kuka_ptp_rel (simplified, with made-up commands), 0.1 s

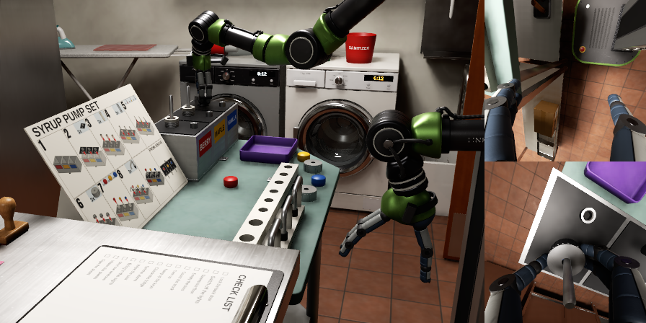R joints 19 41 62 -25 -73 -138, 699 -484 960, 0 2 -100, -50 87 2, 42, tips 0 -30 144, 12 30 146, -12 30 146. L joints -4 -53 138 1 -110 2, 131 218 846, 25 0 -97, -97 3 -25, 126, tips 0 75 145, 12 -74 147, -12 -74 147. Torso joints 661. Base. Camera 181 1076 1340, 23 -91 -34, -97 -24 -1

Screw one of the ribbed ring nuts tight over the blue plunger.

R: PTP_REL {A1 -0.31, A2 3.23, A3 -6.14, A4 -2.10, A5 -4.43, A6 10.30}
R: GRIP(27.7)
R: SET_thumb({thumb_x 0.0, thumb_y -4.6, thumb_z 2.0})
R: SET_index({index_x 0.0, index_y 4.4, index_z 1.6})
R: SET_middle({middle_x 0.0, middle_y 3.9, middle_z 1.5})
L: PTP_REL {A1 -0.08, A2 0.03, A3 0.00, A4 0.03, A5 -0.04, A6 0.08}
